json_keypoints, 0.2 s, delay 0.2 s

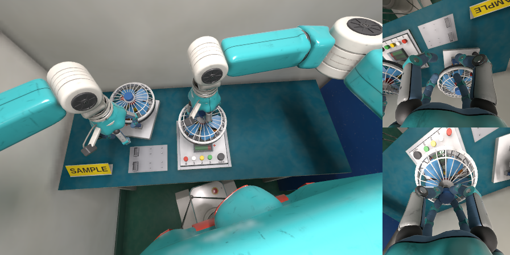R 396 -6 211, 0 0 -100, 100 4 0, 22, tips 0 -17 123, 17 0 123, 0 19 122, -18 0 122. L 404 238 222, 1 0 -100, -26 96 -1, 49, tips 0 31 123, 31 0 123, 0 -31 123, -31 0 123. Base. Camera 168 91 694, 37 -9 -93, -29 -96 -2
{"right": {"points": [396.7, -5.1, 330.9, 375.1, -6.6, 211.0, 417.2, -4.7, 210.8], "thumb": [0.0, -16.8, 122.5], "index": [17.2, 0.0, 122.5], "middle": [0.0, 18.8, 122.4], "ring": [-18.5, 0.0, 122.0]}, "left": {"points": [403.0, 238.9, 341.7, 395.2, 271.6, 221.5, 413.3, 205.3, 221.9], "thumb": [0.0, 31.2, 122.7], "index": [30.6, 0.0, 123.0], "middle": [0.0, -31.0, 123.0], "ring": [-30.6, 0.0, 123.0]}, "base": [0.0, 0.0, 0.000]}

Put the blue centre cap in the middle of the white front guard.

{"right": {"points": [396.2, -6.3, 325.0, 382.6, -6.5, 205.0, 409.8, -5.3, 205.0], "thumb": [0.0, 3.6, 110.7], "index": [-10.3, 0.0, 104.8], "middle": [0.0, -9.8, 104.6], "ring": [7.9, 0.0, 105.4]}, "left": {"points": [402.7, 238.8, 341.8, 394.8, 271.6, 221.6, 413.0, 205.1, 222.0], "index": [30.7, 0.0, 122.9], "middle": [0.0, -31.2, 123.0], "ring": [-30.7, 0.0, 123.0]}}
